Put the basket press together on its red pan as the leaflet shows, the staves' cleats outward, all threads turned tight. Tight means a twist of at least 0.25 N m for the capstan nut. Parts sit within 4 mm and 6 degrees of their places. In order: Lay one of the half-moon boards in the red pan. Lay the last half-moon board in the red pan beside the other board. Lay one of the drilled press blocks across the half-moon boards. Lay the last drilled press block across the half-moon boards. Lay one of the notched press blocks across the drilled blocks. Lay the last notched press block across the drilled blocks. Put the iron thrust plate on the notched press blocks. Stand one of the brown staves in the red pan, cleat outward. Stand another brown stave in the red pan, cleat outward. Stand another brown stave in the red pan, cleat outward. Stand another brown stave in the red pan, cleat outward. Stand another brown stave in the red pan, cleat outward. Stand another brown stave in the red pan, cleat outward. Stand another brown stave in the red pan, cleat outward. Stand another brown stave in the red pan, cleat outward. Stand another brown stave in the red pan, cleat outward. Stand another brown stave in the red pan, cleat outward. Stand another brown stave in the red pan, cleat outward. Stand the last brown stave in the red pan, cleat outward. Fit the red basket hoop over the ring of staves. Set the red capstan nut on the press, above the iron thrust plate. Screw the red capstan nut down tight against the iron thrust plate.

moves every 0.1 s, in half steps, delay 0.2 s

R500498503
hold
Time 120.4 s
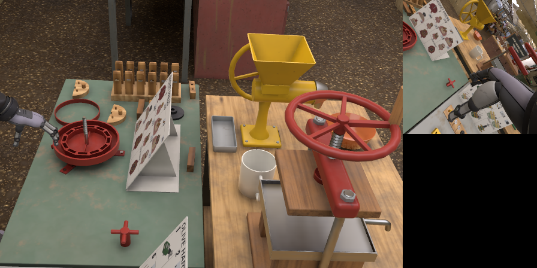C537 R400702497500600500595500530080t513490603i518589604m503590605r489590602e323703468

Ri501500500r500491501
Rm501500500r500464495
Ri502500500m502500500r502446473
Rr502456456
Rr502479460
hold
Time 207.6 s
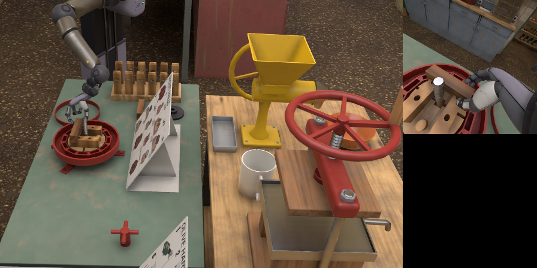C537 R396774622512589456401512496036t513515604i520564605m505564605r492534555e372700695

R505454541507382505500
R509466549507368507500
R516480553505362509500e431452579
R523488558504362510500
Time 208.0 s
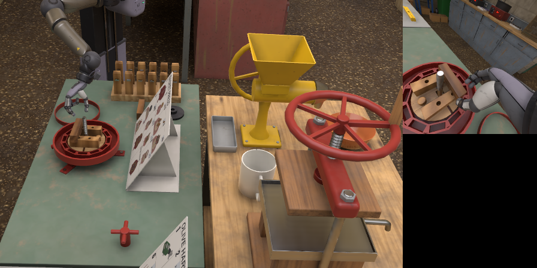C537 R397766628531591472418511444036t513515604i520564605m505564605r492534555e357697708

R526494555500374508500
R526498552500390506500
R523502546500404506500t500499500i500501500m500501500e505446506
R524502544498412504500
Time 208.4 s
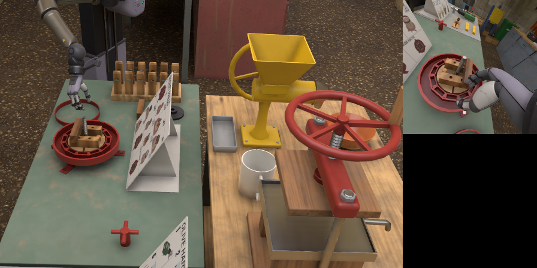C537 R401766639537593500475510404036t513515604i520564605m505564605r492534555e351689716

R524504541497416506500
R526504541496418504500e484546512
R531506545494408505500t500499500i500501500m500501500
R537508553494392505500
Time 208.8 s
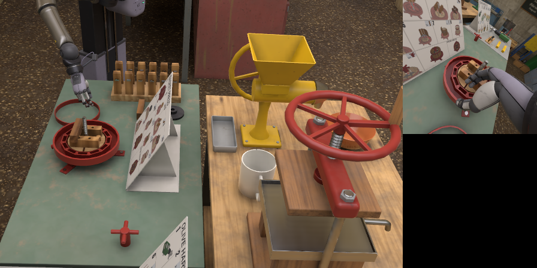C537 R405766646529594516523509403038t513514604i520565605m505565605r492534555e351687717

R545510559493376504500t500498500i500502500m500502500
R552510560490366504500
R554510562489360502500t500498500i500502500m500502500
R554510562490358501500
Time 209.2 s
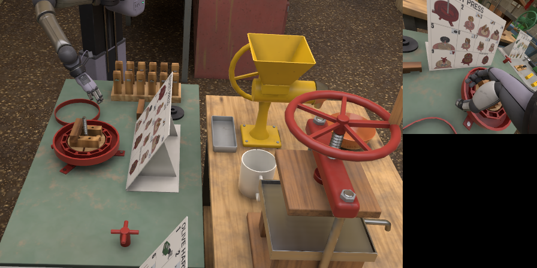C537 R410768655512596526576508435041t513512604i520566605m505566605r492534555e350699716

R552510560489358499500t500498500i500502500m500502500
R554510559489358497500
R553508558490358495500t500497500i500502500m500502500
R550510557492358494500
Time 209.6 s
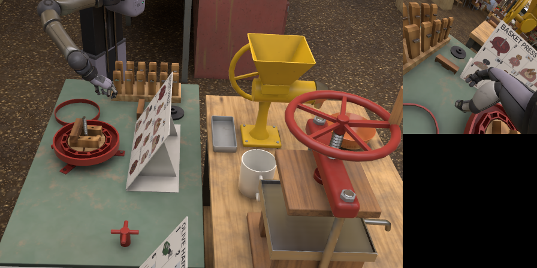C537 R418770665492597521599506510045t512511604i520568605m505568605r492534555e358703707

R550510557493360493500i500502500m500502500
R550510555496360490500
R550510555499360490500
R549510553499360490500
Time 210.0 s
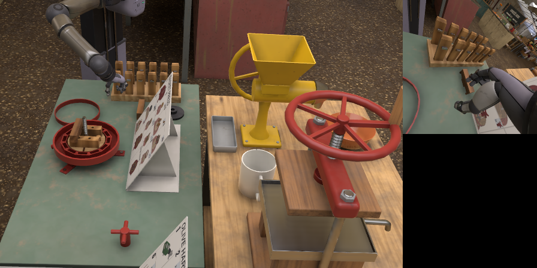C537 R426772673484599506563505578049t512509604i520570605m505570605r492534555e370702696

R549512553502360490500
R549512553503360489500
R549514553506360492500
R549516550509360492500
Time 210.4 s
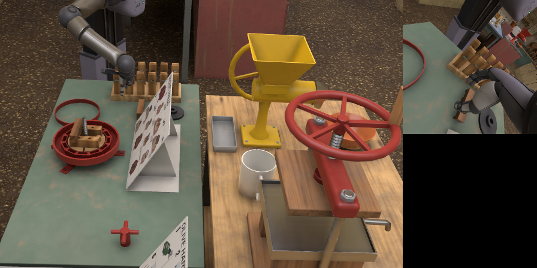C537 R434774681490599496488503599049t512508604i520570605m505570605r492534555e385700689

R549520550509360495500
R549524550510360496500
R547530549510364496500e589502494
R543540544510376499500e585510498
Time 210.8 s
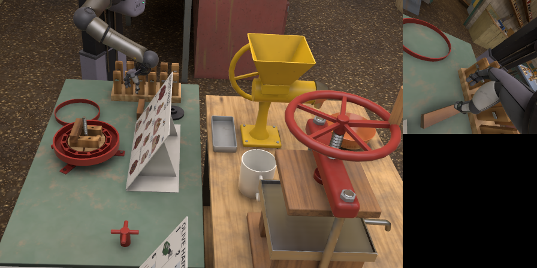C537 R443778689498600495420501560049t512508604i520570605m505571605r492534555e401699685

R535554536508400500500e575518502
R522572524506436500500
R509574513
R503552506
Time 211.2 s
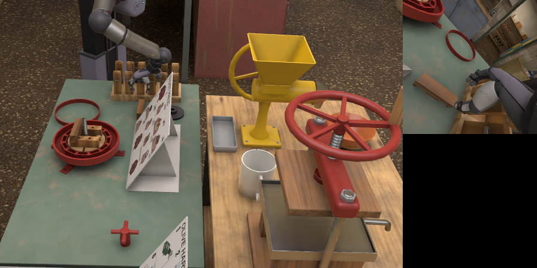C537 R449786695499600499400499503049t512508604i520570605m505571605r492534555e414701685

hold
hold
hold
hold
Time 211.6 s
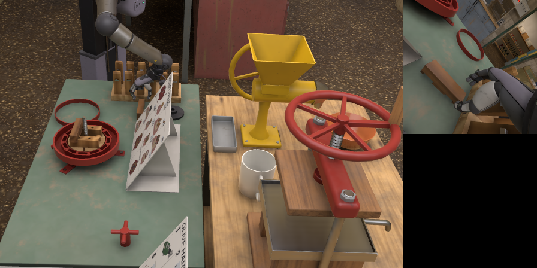C537 R449793696500600500400500499049t512508604i520570605m505571605r492534555e418703686

R501512501t500502500i500499500m500499500
R501524501t501507500i499497500m500497500r500500499
R501536501500502500500t500504500i500497500r500500501
R501536501t500505500i500495500m500495500r500500501
R500526503t500501500i500499500m500499500r500500501
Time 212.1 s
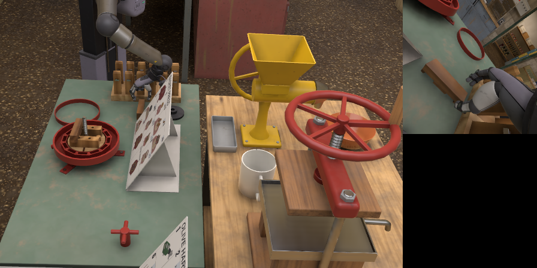C537 R449795696500600500400500499044t513512604i520569605m505569605r492534555e420705686

Rt500509499i500496499m500496499r500500498
Rt500501500i500498500m500498500r500500499
Rt500504500i500497500m500497500
Rt500500501i500498500m500498500r500500501
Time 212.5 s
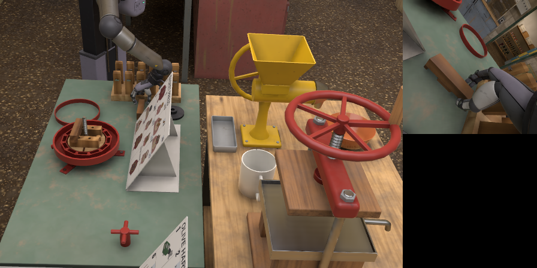C537 R450799696500600500400500500035t513517604i520565605m505565605r492534555e421706686

Rt500503500i500495500m500495500
Rt500503500i500495500m500495500
Rt500504500m500495500
Ri500495500m500495500
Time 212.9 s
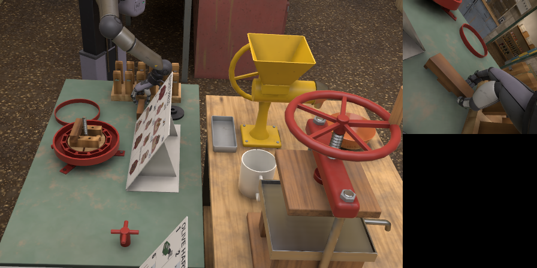C537 R449800696500600500400500500028t513519604i520560605m505560605r492534556e421706686

Rt500503500i500495500m500495500
Rt500499500i500495500m500501500
Rt500506499i500498499m500498499
Rt501514496i499496498m500495498r500500498
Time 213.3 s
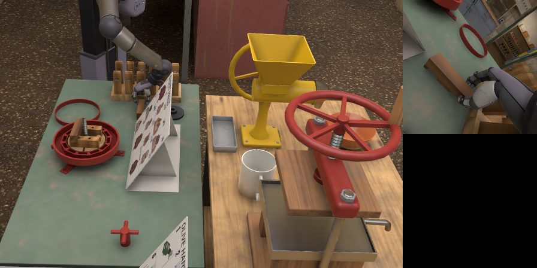C537 R449799696500600500400500500023t513520605i520556606m505557606r492534556e421706686

Rt502522493i499492497m500491496
Rt502520494r500500497
Ri499490497m499490496
Rr500500498
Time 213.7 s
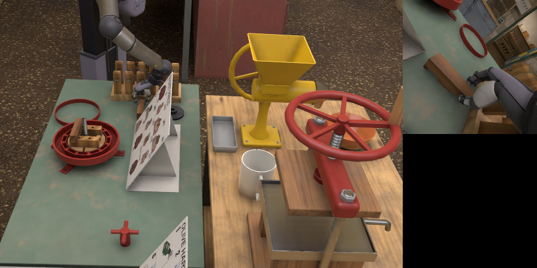C537 R450800696500600500400500500021t513523604i520556605m506557605r492534554e421706686

Rm499491497r500500498
Ri498491498r500500498
hold
Rr500500498
hold
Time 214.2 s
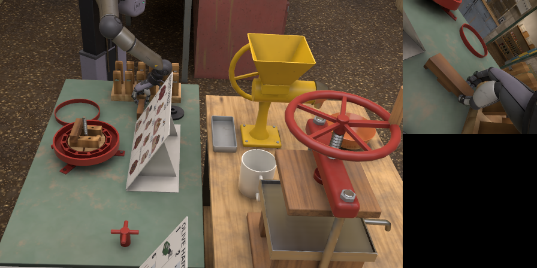C537 R449800696500600500400500500021t513523604i520556605m505556605r492534551e421706686

R499476501
R499438501500502500500i499490497r500501498e469478493
R493398501500520500500e441462489
R484372501499552499500e417456489
